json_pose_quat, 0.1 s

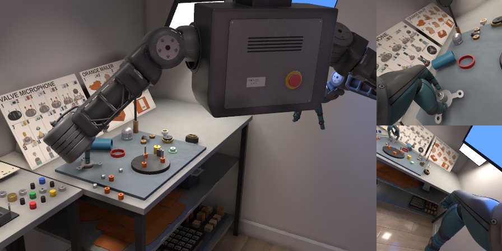R 330 -419 168, 0 0 -100, 86 50 1, 96, tips 15 -12 123, 21 106 124, 4 106 125, -13 107 122. L 466 433 53, 0 0 -100, -100 0 0, 23, tips 15 -20 124, 15 -73 125, 7 -43 74, -10 -40 66. Base. Camera -975 498 738, 89 -28 -37, -29 -96 3
{"right": {"position": [0.330, -0.419, 0.168], "rotation": [0.001, 0.499, 0.867, 0.002], "gripper": 0.096, "thumb": [0.015, -0.012, 0.123], "index": [0.021, 0.106, 0.124], "middle": [0.004, 0.106, 0.125], "ring": [-0.013, 0.107, 0.122]}, "left": {"position": [0.466, 0.433, 0.053], "rotation": [0.000, -0.706, 0.708, 0.000], "gripper": 0.023, "thumb": [0.015, -0.020, 0.124], "index": [0.015, -0.073, 0.125], "middle": [0.007, -0.043, 0.074], "ring": [-0.010, -0.040, 0.066]}, "base": [0.000, 0.000, 0.000]}

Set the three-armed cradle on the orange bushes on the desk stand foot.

{"right": {"position": [0.330, -0.418, 0.168]}, "left": {"position": [0.466, 0.433, 0.048]}}
